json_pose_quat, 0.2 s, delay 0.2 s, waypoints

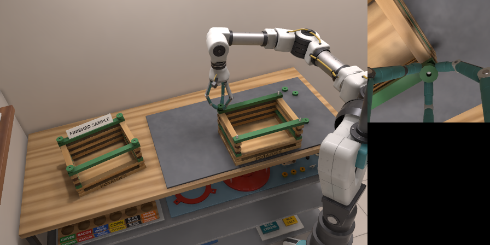R 595 -106 177, 0 0 -100, 100 -9 0, 23, tips 0 -18 199, 16 8 199, -16 9 200. Base. Camera -151 800 1144, 55 -50 -66, -74 -67 -11
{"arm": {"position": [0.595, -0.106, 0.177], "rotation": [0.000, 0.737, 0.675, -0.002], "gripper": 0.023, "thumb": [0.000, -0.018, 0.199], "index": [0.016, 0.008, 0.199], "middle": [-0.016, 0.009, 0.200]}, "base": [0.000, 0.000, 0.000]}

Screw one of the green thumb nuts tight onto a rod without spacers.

{"arm": {"position": [0.595, -0.106, 0.178], "rotation": [-0.001, 0.901, 0.434, -0.002], "gripper": 0.009, "thumb": [0.000, -0.005, 0.195], "index": [-0.004, -0.002, 0.192], "middle": [0.004, -0.003, 0.192]}, "base": [0.000, 0.001, 0.000]}
